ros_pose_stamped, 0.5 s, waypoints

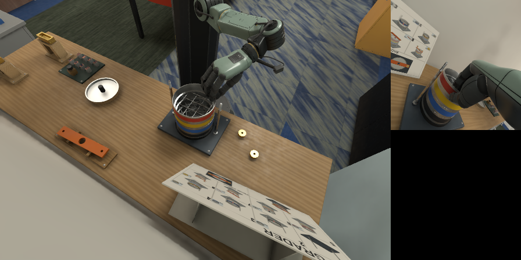R 468 -82 161, 11 -44 -89, 25 -85 45, 4, tips 21 44 148, 27 68 150, 6 65 150, -16 71 145. Base. Camera 868 -249 656, -48 12 -87, 23 97 0
pose: {position: {x: 0.4684, y: -0.0823, z: 0.1606}, orientation: {x: 0.963, y: 0.138, z: 0.026, w: 0.232}}
gripper: {position: 0.0035}
thumb: {thumb_x: 0.0206, thumb_y: 0.0440, thumb_z: 0.1483}
index: {index_x: 0.0267, index_y: 0.0681, index_z: 0.1501}
middle: {middle_x: 0.0056, middle_y: 0.0650, middle_z: 0.1498}
ring: {ring_x: -0.0162, ring_y: 0.0710, ring_z: 0.1452}
base: {forward: 0.0000, left: 0.0000, turn_left: 0.000}

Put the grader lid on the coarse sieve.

pose: {position: {x: 0.4505, y: -0.1086, z: 0.2220}, orientation: {x: 0.972, y: 0.140, z: 0.021, w: 0.187}}
gripper: {position: 0.0413}
thumb: {thumb_x: 0.0196, thumb_y: 0.0240, thumb_z: 0.1483}
index: {index_x: 0.0268, index_y: 0.0864, index_z: 0.1500}
middle: {middle_x: 0.0056, middle_y: 0.0866, middle_z: 0.1497}
ring: {ring_x: -0.0162, ring_y: 0.0904, ring_z: 0.1452}
base: {forward: 0.0000, left: 0.0000, turn_left: -0.001}
